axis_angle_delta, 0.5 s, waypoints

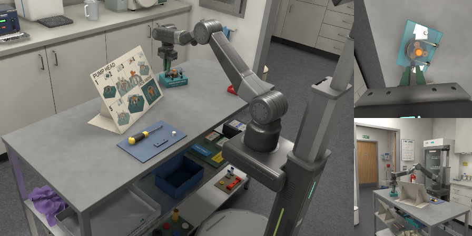R 786 -92 96, 0 1 -100, -99 -12 0, 14. Base. Camera -496 1096 901, 59 -60 -54, -68 -73 6

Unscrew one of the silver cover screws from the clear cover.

position: 0.0 0.0 0.0; rotation: 0.00 0.00 -1.00 67.0
base: 0.0 0.0 0.0
